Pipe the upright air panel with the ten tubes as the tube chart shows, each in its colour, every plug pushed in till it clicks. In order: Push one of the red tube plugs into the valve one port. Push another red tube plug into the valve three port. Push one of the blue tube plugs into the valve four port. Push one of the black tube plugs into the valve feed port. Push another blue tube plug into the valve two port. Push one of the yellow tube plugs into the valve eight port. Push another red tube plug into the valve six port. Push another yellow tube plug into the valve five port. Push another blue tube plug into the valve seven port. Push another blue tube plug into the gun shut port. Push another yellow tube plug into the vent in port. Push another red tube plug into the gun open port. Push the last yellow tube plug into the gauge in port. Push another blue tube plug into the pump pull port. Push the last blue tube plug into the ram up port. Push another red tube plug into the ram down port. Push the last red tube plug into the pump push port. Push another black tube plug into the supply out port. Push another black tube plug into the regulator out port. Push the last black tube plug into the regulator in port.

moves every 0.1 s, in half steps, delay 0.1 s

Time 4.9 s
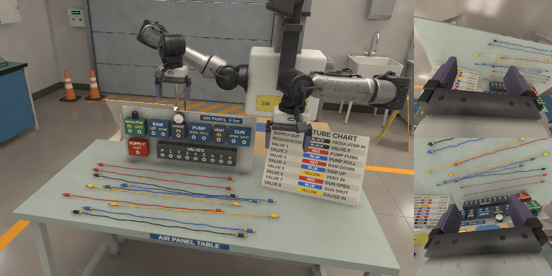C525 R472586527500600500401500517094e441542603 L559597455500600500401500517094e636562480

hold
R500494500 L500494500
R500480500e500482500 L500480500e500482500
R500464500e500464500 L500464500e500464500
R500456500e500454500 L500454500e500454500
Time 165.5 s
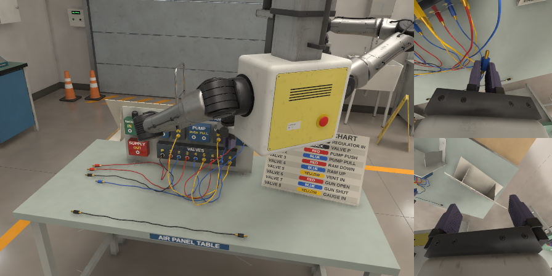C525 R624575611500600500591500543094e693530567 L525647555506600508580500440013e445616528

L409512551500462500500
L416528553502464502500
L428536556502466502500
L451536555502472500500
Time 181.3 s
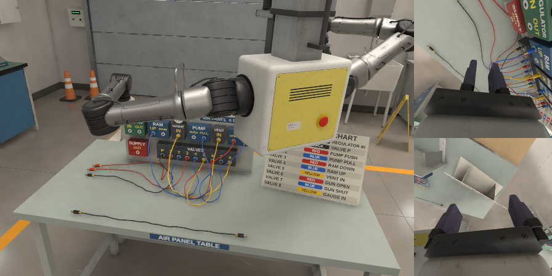C525 R624575611500600500591500543094e693530567 L408630568493600507575500566026e419589484

L439502460500462502500
L437504461500464502500
L435506459500462500500
L436506457500462500500
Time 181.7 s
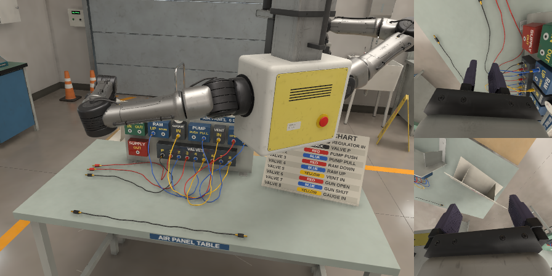C525 R624575611500600500591500543094e693530567 L396631561491599505557501582026e418588479

L434508457500462500500
L434508457500462502500
L434510457500462502500
L432510454500462500500
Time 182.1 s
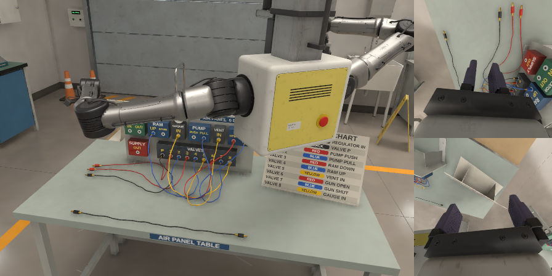C525 R624575611500600500591500543094e693530567 L382632551490599502530501595026e418587475

L430510454500462500500e499490494
L430510454500462502500
L430508454500462502500
L435510453500462502500
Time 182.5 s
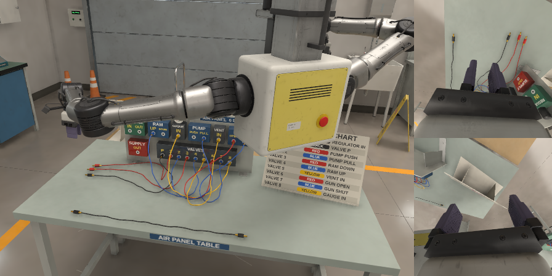C525 R624575611500600500591500543094e693530567 L367635541490599499502501600026e418585474

L435510453500462502500
L438510457500466500500
L445508463502470500500
L459506470500476502500
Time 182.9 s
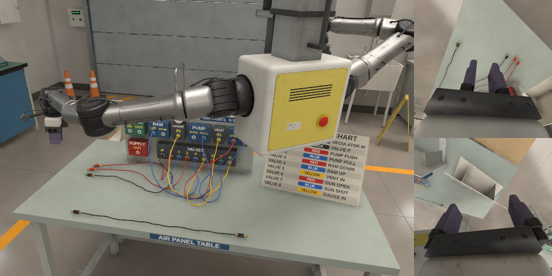C525 R624575611500600500591500543094e693530567 L352637531490599497473500596026e418586479

L470504477500482502500
L486502491
L494500499
hold
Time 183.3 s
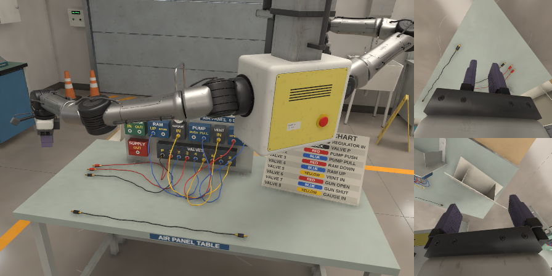C525 R624575611500600500591500543094e693530567 L348637528490599496465500594026e418587481

L500500500
B500499499
B500499490
B501500474
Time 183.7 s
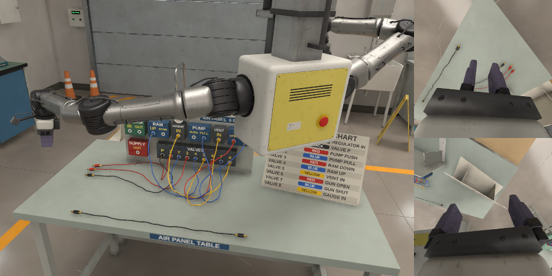C525 R625575611500600500591500542094e693530567 L348637528490599496465500594026e418587481

B502499456
B502498444
B502499439
B502499441
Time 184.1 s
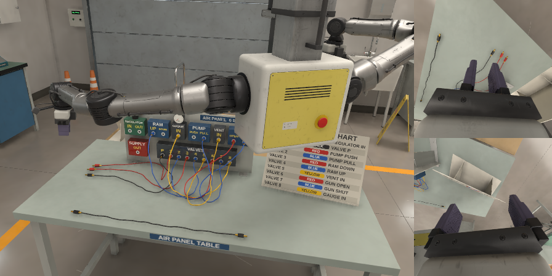C525 R641575603500600500596500529094e701530552 L355638559490599498479500598026e418587500

B502499449
L502500500500498500500 B502499463
B501500482
L498500498
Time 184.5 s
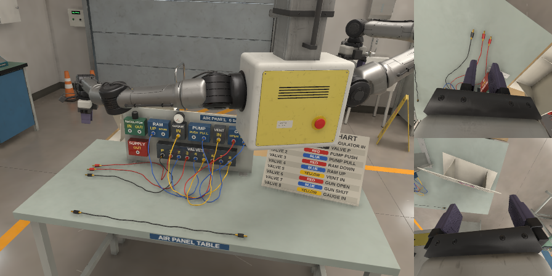C525 R655575593500600500599500516094e708530532 L366637589489599499491500600026e421587524

hold
hold
hold
hold
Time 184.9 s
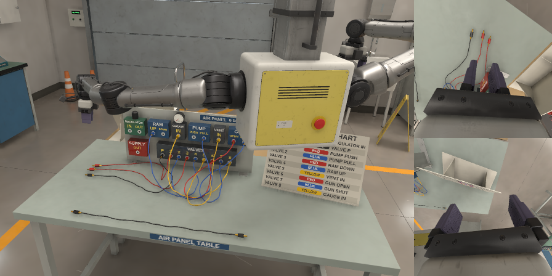C525 R655575593500600500599500516094e708530531 L366638588489599499491500600026e421587524

hold
L500500500
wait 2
R500502500 L500502500
R500508500e500508500 L500508500e500508500
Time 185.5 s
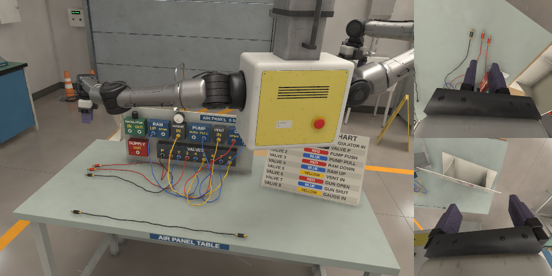C525 R654575593500600500599500516094e708530531 L366637589489599499491500600026e421587525

R500518500e500518500 L500518500e500518500
R500528500e500530500 L500528500e500530500
R500538500e500538500 L500538500e500538500
R500548500e502544500 L500548500e500544500
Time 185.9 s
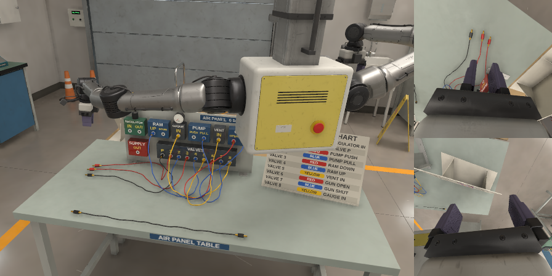C525 R654580593500600500599500516094e708534532 L366642589489599499491500600026e421590525

R500552500e502546500 L500552500e502546500
R500546500e502546500 L500548500e500544500
R500544500e500544500 L500544500e500544500
R500544500e500544500 L500542500e500544500
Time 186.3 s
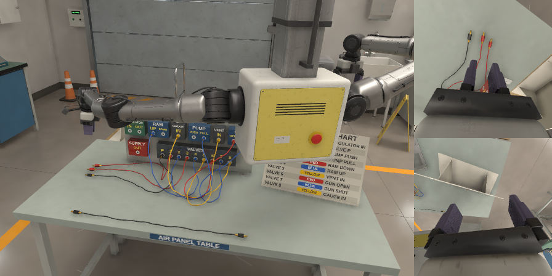C525 R655590593500600500599500516094e708544532 L366653589489599499491500600026e421600525

R500544500e500542500 L500544500e500544500
R500542500e500542500 L500544500e500542500
R500542500e500542500 L500542500e500542500
R500540500e500542500 L500538500e500540500
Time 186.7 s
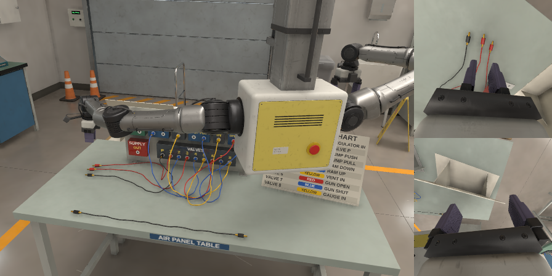C525 R654600593500600500599500516094e708553532 L366663589489599499491500600026e421610525

R500540500e500542500 L500540500e500542500
R500540500e500542500 L500540500e500542500
R500540500e500540500 L500540500e500542500
R500542500e500540500 L500542500e500540500
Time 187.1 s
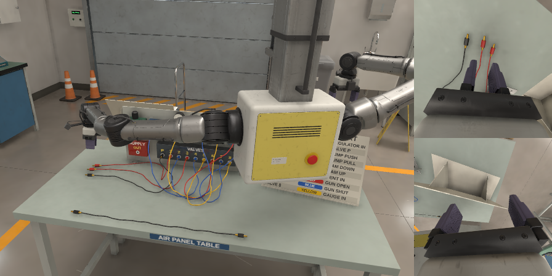C525 R654609593500600500599500516094e708562532 L366672589489599499491500600026e421619525

R500540500e500540500 L500540500e500540500
R500540500e500540500 L500540500e500540500
R500538500e500540500 L500540500e500540500
R500538500e500540500 L500538500e500540500
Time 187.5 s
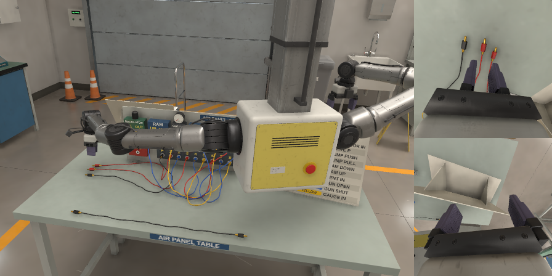C525 R654618593500600500599500516094e708571532 L366680589489599499491500600026e421627525

R500532500e498536498 L500532500e498536498
R500524500e497530497 L500524500e498530498
R500512500 L500512500e498516500
Le500504500
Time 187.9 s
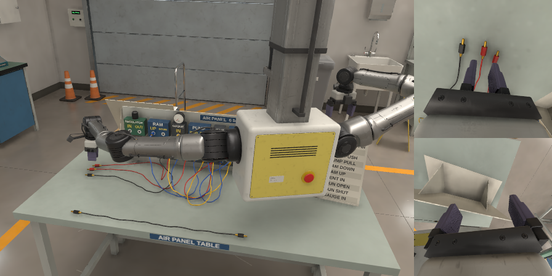C525 R654624593500600500599500516094e708579531 L366687589489599499491500600026e421635525

hold
hold
hold
L500502500
L500514500
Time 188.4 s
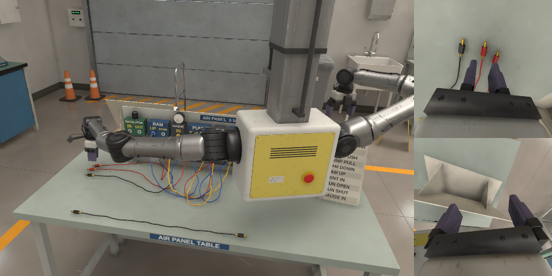C525 R655624593500600500599500516094e708579531 L366687589489599499491500600026e421636525

L502528500500498500500
L504544501
L502552500
L502550502
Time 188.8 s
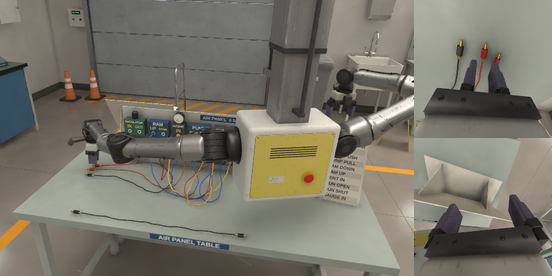C525 R654624593500600500599500516094e708579531 L366694589489599499490500600026e422639526

L500542500
L500530500
L500520500
L500512500
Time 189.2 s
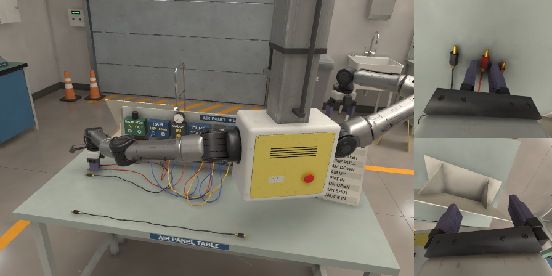C525 R655624593500600500599500516094e708579531 L366701589489599499490500600026e423642528

L500506500
L500506500
L500506500500500500474
hold
hold
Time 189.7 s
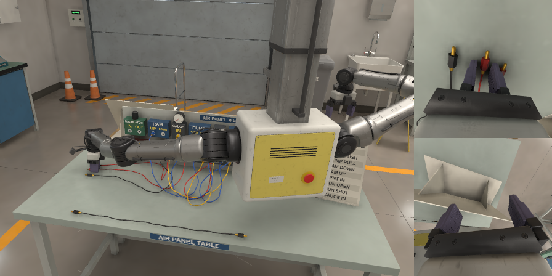C525 R654624593500600500599500516094e708579532 L366703589490599499490500600026e423642528

hold
hold
hold
hold
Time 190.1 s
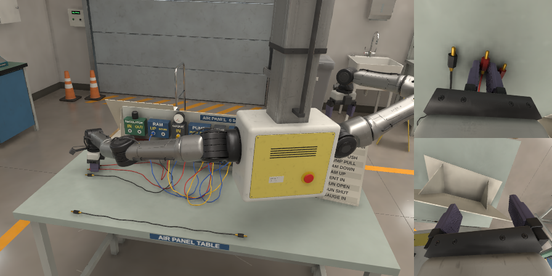C525 R654624593500600500599500516094e708579532 L366703589490599499491500600014e423643528

hold
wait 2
L502486498500508500500
L507464497500516500500
L515442495500526500500
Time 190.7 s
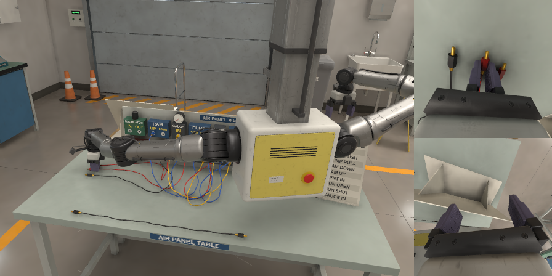C525 R655624593500600500599500516094e708579531 L366702589490599499493500600013e423642528

L528432492500534500500
L543432489500538498500
L554436488500538498500
L561440485500538498500
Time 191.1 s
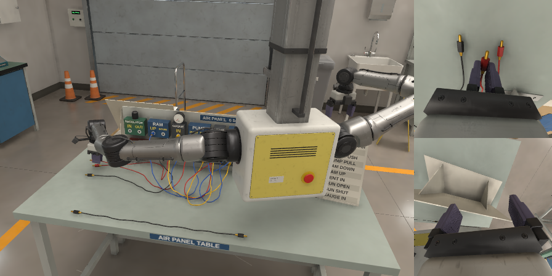C525 R654624593500600500599500516094e708579531 L372688587489599502516500599013e418636516

L563444483498540500500
L565446484498540500500
L567446486500538498500
L565448486500538498500
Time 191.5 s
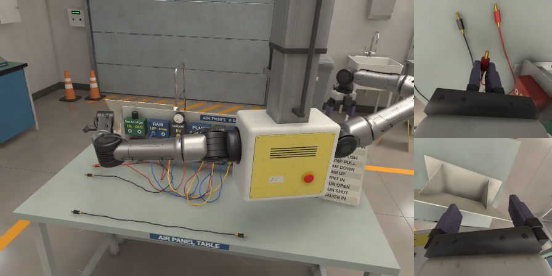C525 R654624593500600500599500516094e708579531 L387674584490599505547500588013e415628502

L565450484498540498500
L567450484498540498500
L569452487500538498500
L569454487500538500500
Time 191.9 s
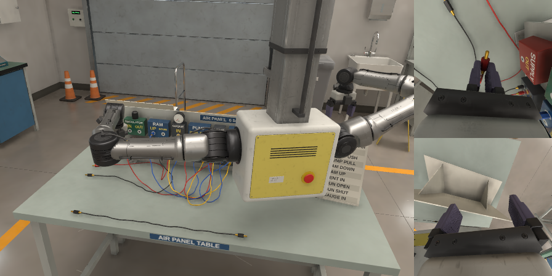C525 R654624593500600500599500516094e708579531 L400665581492599507568500573013e415624497

L569456487500538500500
L570458489500540498500
L572462489500540498500
L574468490498538500500
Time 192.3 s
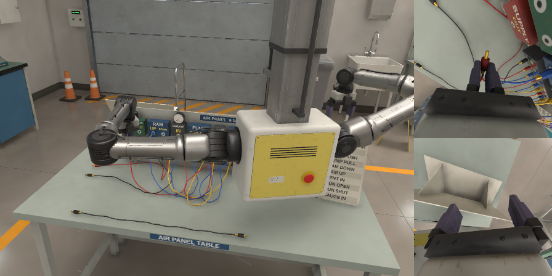C525 R655624593500600500599500516094e708579531 L415655578494599509586500551013e415620493

L574474492498538500500
L575486496500540498500
L576498501500540498500
L572512508500538498500
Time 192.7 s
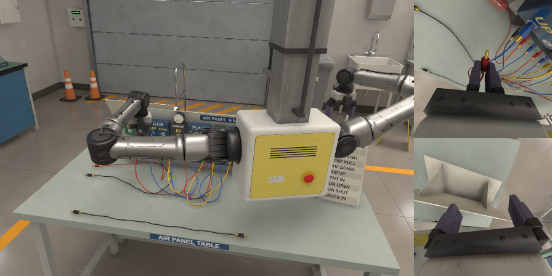C525 R654624593500600500599500516094e708579532 L431650576497599510597500523013e415620493

L566522517500538500500
L553526530500536500500e501520549
L540526540500530500500e504524554
L524518538500522500500
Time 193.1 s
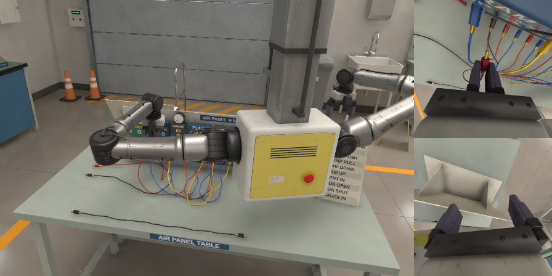C525 R655624593500600500599500516094e708579531 L446654581501599510600500492013e415625503

L512514527500514500500
L505506515500506500500
L499502504500502500500
hold
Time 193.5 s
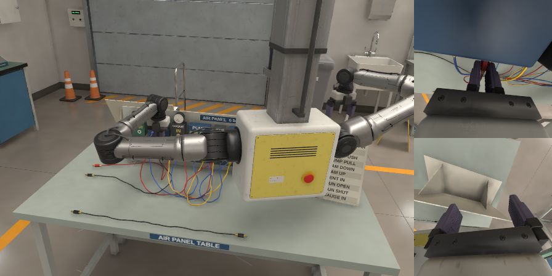C525 R655624593500600500599500516094e708579532 L449657586502599510599500483013e416628508

L500500500
hold
L501498506
L502498509
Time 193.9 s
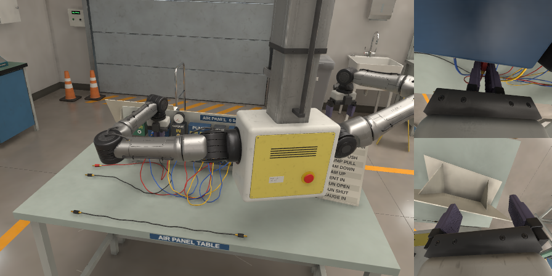C525 R655624593500600500599500516094e708579531 L449657586502599510599500483013e416628508

L502498511
L501500513
L501500513
L502500511
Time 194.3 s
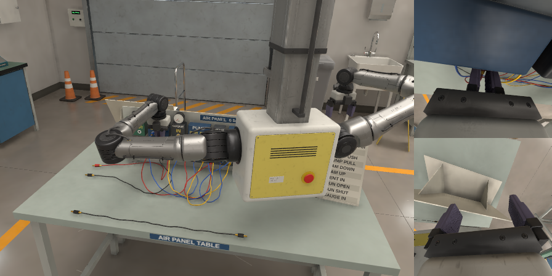C525 R655624593500600500599500516094e708579531 L449656588502599510599500483013e416629510

L502498511
L502498511
L501496513502500498500
L503496515
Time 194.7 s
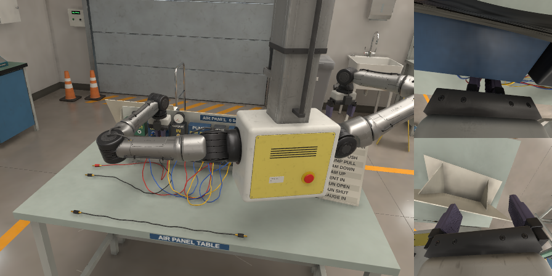C525 R654624593500600500599500516094e708579532 L449656590502600509599500483013e417630513

L502494517
L502494519504500499500
L503494521506500499500
L505494526508500500500
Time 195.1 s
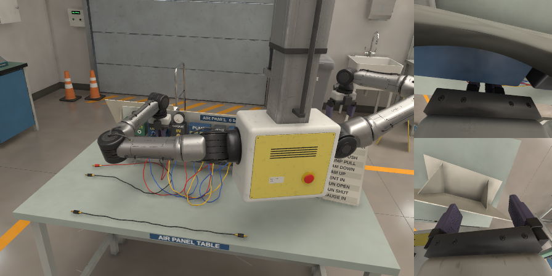C525 R654624593500600500599500516094e708579532 L449656591502600509599499483013e417630515

L505494526
L503494523509500498500
hold
hold
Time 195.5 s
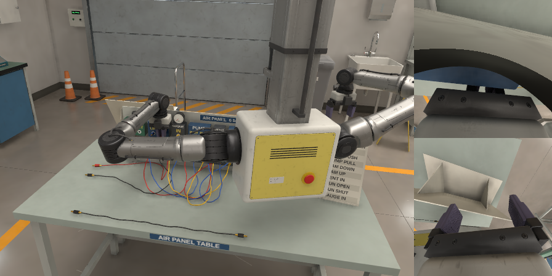C525 R654624592500600500599500516094e708579532 L450657592502599510599500483013e418631516

hold
L501496513502500500500
L501496506500500502513
L501496506500500502500
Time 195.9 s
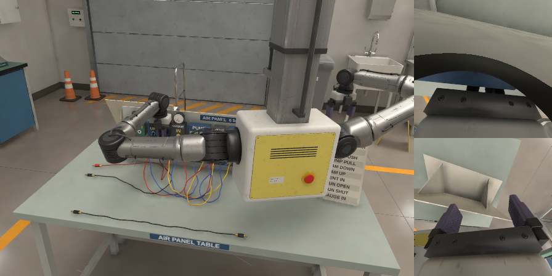C525 R654624593500600500599500516094e708579531 L450656593502600509599500483013e418631516

hold
L503498507
hold
L500500500
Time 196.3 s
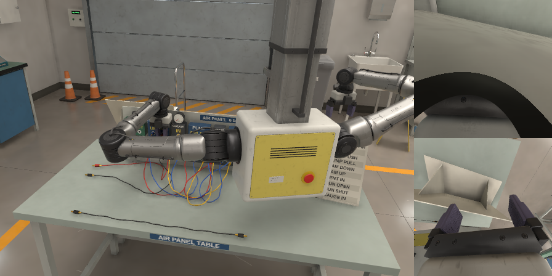C525 R655624593500600500599500516094e708579531 L450656594501600510599500483026e418631517

L499500496
L495494485500494500500
L492484474500488500500
L487468468500478500500
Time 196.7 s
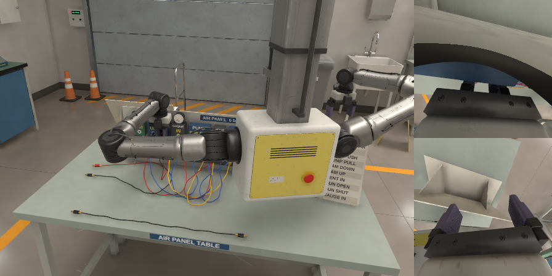C525 R655624593500600500599500516094e708579531 L449655591501600510599500486026e417630515

L482452471500468500500
L476446487500464500500
L469450499500464500500
L460464505500462500500
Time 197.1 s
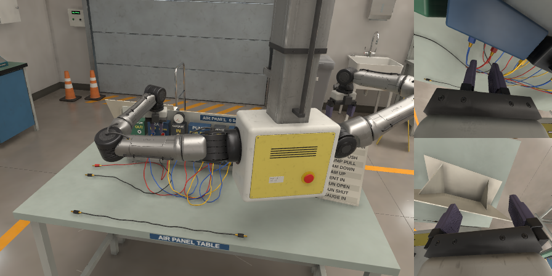C525 R654624593500600500599500516094e708579531 L445645587499599510600500509026e416627511

L448480505500462500500
L436502500500462500500
L431520497500462500500
L431532495500462502500
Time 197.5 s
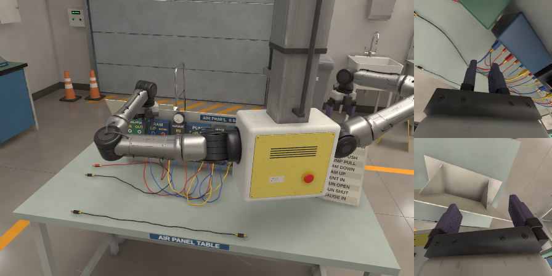C525 R654624593500600500599500516094e708579531 L433643587496600509593500537026e416625509

L433536495500462502500
L435538496500462500500
L435540498500462500500
L432544501502464502500
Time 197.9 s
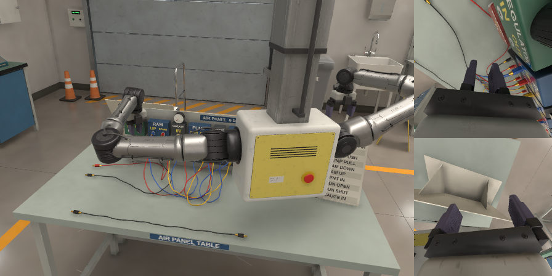C525 R655624593500600500599500516094e708579531 L418651586494600507578500562026e415625504

L428548502502462502500
L421554505500462500500
L416560508500464500500
L417560512502464502500e503516525
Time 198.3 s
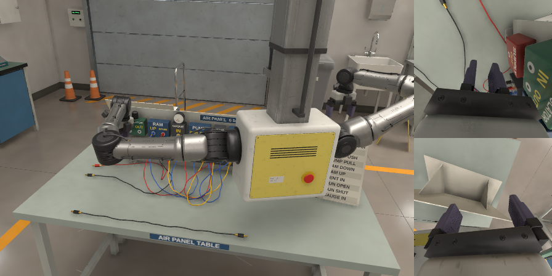C525 R654624593500600500599500516094e708579531 L399663588492600505555501584026e416628505

L425558516502462502500e504518536
L430552519500462502500e507518543
L436550522500462500500e511524550
L439546523502462500500e515528553
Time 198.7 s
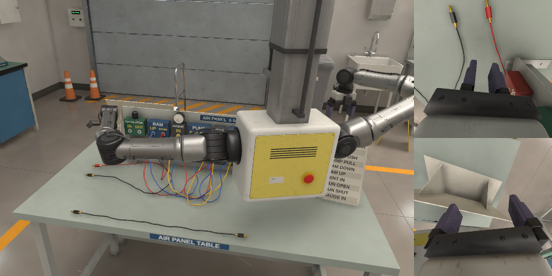C525 R654624593500600500599500516094e708579531 L385674591490599502532501595026e417631511

L444544522502462502500e516522559
L448542523500464502500
L454536524500468502500
L465528521502474502500
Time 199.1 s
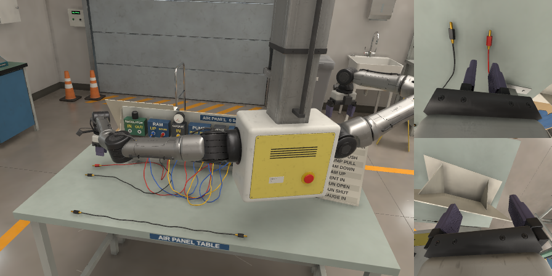C525 R654624593500600500599500516094e708579531 L373683595490599499505501600026e420636524

L474520515502480502500
L486510507500488500500
L495504503500496500500
L500500502
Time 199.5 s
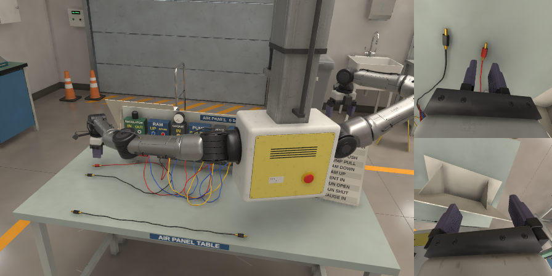C525 R655624593500600500599500516094e708579531 L368687598490599498492501600026e425637535

hold
L502500502
L503512503
L505526503
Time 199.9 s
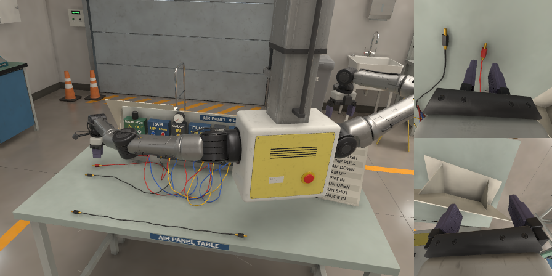C525 R654624593500600500599500516094e708579531 L369687598489599499492500600026e425637535

L506542501
L504550499502502500500
L502548500
L500540500500500500500
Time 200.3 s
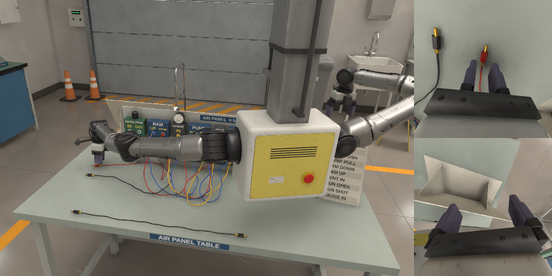C525 R655624593500600500599500516094e708579531 L370697598489599499493500600026e426641535

L502528502
L500518500
L500512500
L500508500
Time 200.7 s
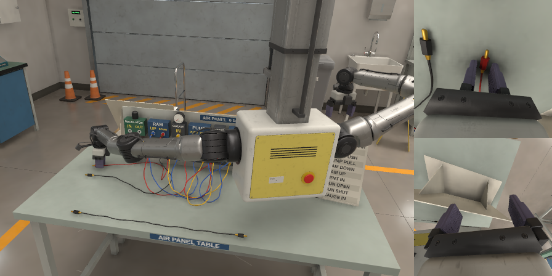C525 R654624593500600500599500516094e708579531 L370703598489599499493500600026e428644538

hold
L500504500500500500474
hold
hold
hold
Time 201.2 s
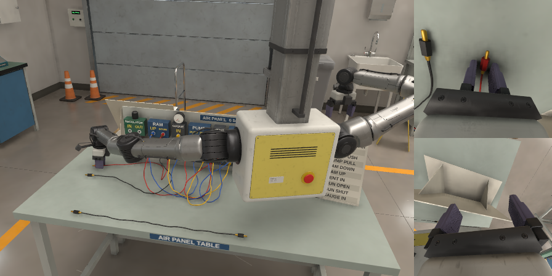C525 R654624593500600500599500516094e708579531 L370703598490599499493500600024e428644538

hold
hold
hold
hold
L502488500500512500500
